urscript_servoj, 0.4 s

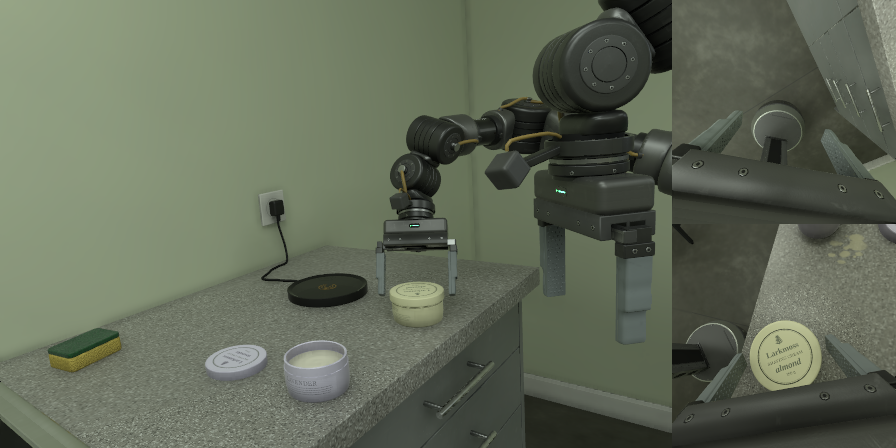R joints 118 52 -117 88 -58 33 -116, 591 -344 56, 16 47 -87, 95 -32 1, 110. L joints 146 -4 -141 91 -32 55 -172, 524 60 163, 0 0 -100, 0 -100 0, 110. Torso joints 626. Camera 780 485 343, -7 -98 -19, -99 9 -9
servoj([2.0644, 0.9028, -2.0496, 1.5418, -1.0145, 0.5752, -2.0249]) # right
rq_move(1) # right
servoj([2.5530, -0.0676, -2.4695, 1.5830, -0.5617, 0.9686, -3.0082]) # left
rq_move(0) # left
set_torso([0.626])

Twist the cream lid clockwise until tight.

servoj([2.1744, 0.6331, -2.1945, 1.4200, -1.2573, 0.6043, -2.1469]) # right
rq_move(94) # right
servoj([2.5531, -0.0705, -2.4682, 1.5811, -0.5622, 0.9701, -3.0068]) # left
